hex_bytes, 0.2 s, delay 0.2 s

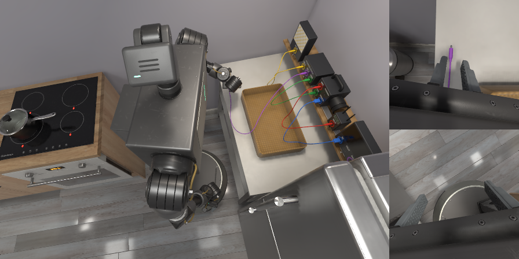R -68 1348 84, -31 88 -36, -95 -24 22, 110. L 136 1102 825, 2 81 59, 100 0 -3, 27. Base. Camera 1968, -8 90 42, 100 9 0

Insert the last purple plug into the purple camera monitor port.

8008008008008008000008067F08BC800800800C0D800800800
